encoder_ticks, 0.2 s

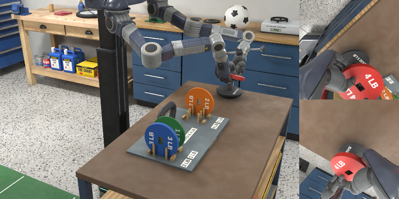R joints 22 71 -71 61 86 -72 129, 621 0 136, 14 92 -37, 1 -37 -93, 42, tips 15 23 124, 21 83 125, 4 77 126, -12 79 122, -28 77 109. L joints -19 78 94 41 -50 -98 63, 619 57 97, -6 -97 -22, 3 -23 97, 18, tips 16 -32 124, 21 -65 126, 4 -64 126, -13 -65 122, -28 -60 109. Torso joints 621. Base. Camera 1057 -1612 729, -45 79 -41, 87 49 -2
2294,2857,1235,2743,3024,1225,3515,42,15,23,124,21,83,125,4,77,126,-12,79,122,-28,77,109,1836,2932,3118,2516,1478,928,2764,18,16,-32,124,21,-65,126,4,-64,126,-13,-65,122,-28,-60,109,621,0,0,2048

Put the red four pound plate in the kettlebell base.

2280,2878,1232,2715,3031,1188,3485,30,15,21,124,20,75,124,5,74,123,-11,77,121,-27,78,109,1805,2936,3095,2559,1462,933,2772,2,15,-41,121,20,-54,123,4,-58,123,-12,-63,121,-28,-59,109,622,0,0,2048
